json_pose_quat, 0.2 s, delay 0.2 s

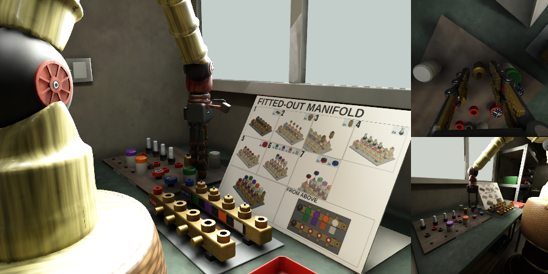R 435 479 916, 0 0 -100, -65 -76 0, 41. Base. Camera 104 -442 1215, 34 91 -22, 93 -36 -3
{"arm": {"position": [0.435, 0.479, 0.916], "rotation": [0.002, 0.937, -0.349, -0.001], "gripper": 0.041}, "base": [0.000, 0.000, 0.000]}

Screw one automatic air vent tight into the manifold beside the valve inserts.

{"arm": {"position": [0.435, 0.479, 0.912], "gripper": 0.019}}
